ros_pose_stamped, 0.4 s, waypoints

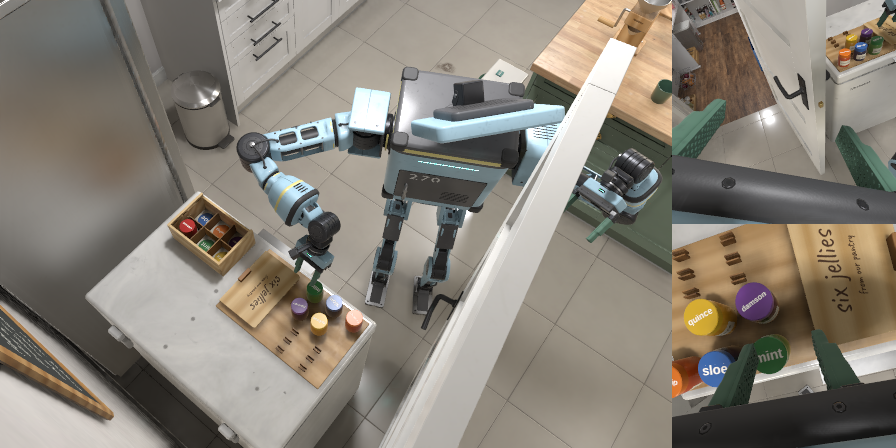R 415 -360 994, 35 -21 -91, -52 -85 0, 54. L 268 338 1285, 67 -55 -50, -74 -54 -39, 110. Base. Camera 1090 -185 2589, -48 -6 -88, -17 98 2
right_pose: {position: {x: 0.4152, y: -0.3598, z: 0.9938}, orientation: {x: 0.942, y: -0.265, z: 0.200, w: 0.055}}
right_gripper: {position: 0.0542}
left_pose: {position: {x: 0.2684, y: 0.3385, z: 1.2850}, orientation: {x: 0.724, y: -0.475, z: 0.497, w: 0.054}}
left_gripper: {position: 0.1100}
base: {forward: 0.0000, left: 0.0000, turn_left: 0.000}

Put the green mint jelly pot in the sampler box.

right_pose: {position: {x: 0.4248, y: -0.3303, z: 0.9572}, orientation: {x: 0.948, y: -0.241, z: 0.201, w: 0.050}}
left_pose: {position: {x: 0.2685, y: 0.3384, z: 1.2850}, orientation: {x: 0.724, y: -0.475, z: 0.498, w: 0.054}}
base: {forward: -0.0001, left: -0.0001, turn_left: 0.000}
